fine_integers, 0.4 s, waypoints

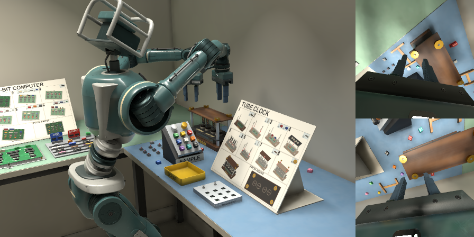R 522 39 1024, -1 0 -100, 11 99 0, 46. L 476 238 991, -1 1 -100, 64 -77 -1, 40. Base. Camera -531 -1579 1512, 44 85 -28, 88 -47 -5
52162,3882,102351,-1709,-31312,-32,4623,47631,23842,99097,-29476,-10603,125,4025,0,0,0

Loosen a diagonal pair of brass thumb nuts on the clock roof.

54521,3174,99450,-12429,-28789,7,4023,47651,23832,99103,-29476,-10603,125,4025,15,13,1
